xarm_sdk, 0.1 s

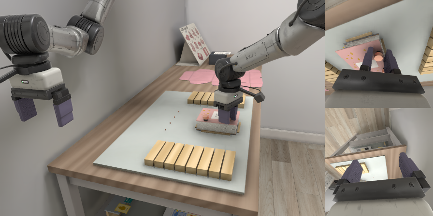R 580 -222 1006, 0 0 -100, 0 -100 0, 94. L 160 126 840, 0 0 -100, 88 -47 0, 30. Base. Camera 949 199 1224, -85 -34 -40, -34 94 -6
right.set_servo_cartesian([580.0, -222.2, 1005.6, 180.0, 0.0, 0.0])
right.set_gripper_position(850)
left.set_servo_cartesian([160.1, 126.1, 840.5, 180.0, -0.1, 62.2])
left.set_gripper_position(269)
base.move(0.0, 0.0, 0.0)

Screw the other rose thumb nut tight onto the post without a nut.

right.set_servo_cartesian([579.9, -222.2, 1005.3, 180.0, 0.0, 0.0])
left.set_servo_cartesian([159.1, 125.3, 840.4, 180.0, -0.1, 78.2])
base.move(-0.2, 0.0, 0.0)
